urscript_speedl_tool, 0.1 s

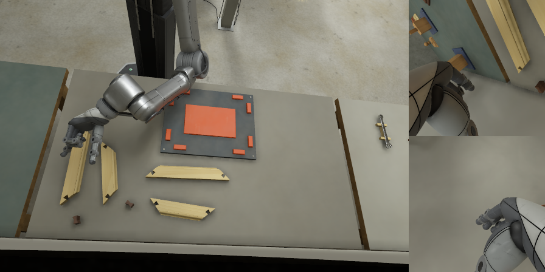R -508 398 482, 54 -17 -82, -84 -2 -55, 104, tips 9 -10 133, 25 112 135, 7 113 135, -11 113 131. L -259 725 229, -20 24 -95, 86 -43 -29, 73, tips 9 10 133, 16 -112 134, 6 -47 80, -11 -43 72. Base. Camera 955, 13 91 39, 99 -14 0

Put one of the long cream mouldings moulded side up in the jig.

speedl(in_tool([0.000, 0.000, 0.000, 0.00, 0.00, 0.00]), a=5) # right
rq_move(0) # right
set_thumb([0.000, 0.000, 0.000]) # right
set_index([0.000, 0.000, 0.000]) # right
set_middle([0.000, 0.000, 0.000]) # right
set_ring([0.000, 0.000, 0.000]) # right
speedl(in_tool([0.079, -0.166, 0.020, 0.03, 0.73, -0.54]), a=5) # left
rq_move(75) # left
set_thumb([0.000, 0.000, 0.000]) # left
set_index([0.000, 0.000, 0.000]) # left
set_middle([0.000, 0.000, 0.000]) # left
set_ring([0.000, 0.000, 0.000]) # left
set_base([0.000, 0.000, 0.00])
